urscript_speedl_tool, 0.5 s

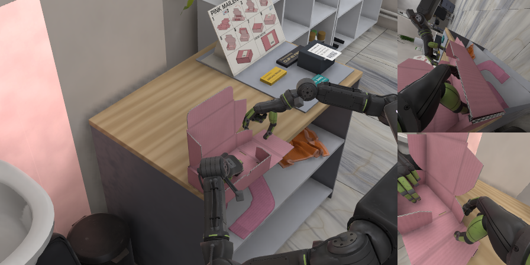R 184 1131 1288, -31 89 -32, -94 -23 27, 52, tips 15 13 124, 24 81 125, 7 80 125, -10 40 66, -21 39 60. L 68 1159 1090, -23 92 33, -73 6 -68, 78, tips 8 -2 124, 22 -95 125, 6 -96 125, -9 -41 65, -21 -39 59. Base. Camera 1175, -1 66 75, 100 1 0

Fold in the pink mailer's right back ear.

speedl(in_tool([0.068, -0.044, 0.019, -0.12, -0.38, -0.52]), a=5) # right
rq_move(119) # right
set_thumb([0.000, 0.000, 0.000]) # right
set_index([-0.001, -0.003, 0.000]) # right
set_middle([0.000, 0.000, 0.000]) # right
set_ring([0.000, 0.000, 0.000]) # right
set_little([0.000, 0.000, 0.000]) # right
speedl(in_tool([0.000, -0.001, -0.001, 0.00, 0.00, 0.00]), a=5) # left
rq_move(39) # left
set_thumb([0.000, 0.000, 0.000]) # left
set_index([0.000, 0.000, 0.000]) # left
set_middle([0.000, 0.000, 0.000]) # left
set_ring([0.000, 0.000, 0.000]) # left
set_little([0.000, 0.000, 0.000]) # left
set_base([0.000, 0.000, 0.000])
